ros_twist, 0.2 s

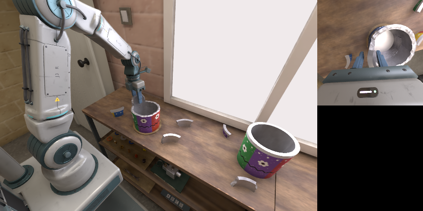R 471 58 140, -1 -6 -100, -17 -98 6, 38. Camera 35 -432 579, 63 50 -60, 61 -80 -2

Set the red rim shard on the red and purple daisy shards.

twist: {linear: {x: 0.000, y: 0.000, z: 0.023}, angular: {x: 0.00, y: 0.00, z: 0.00}}
gripper: {position: 0.038}
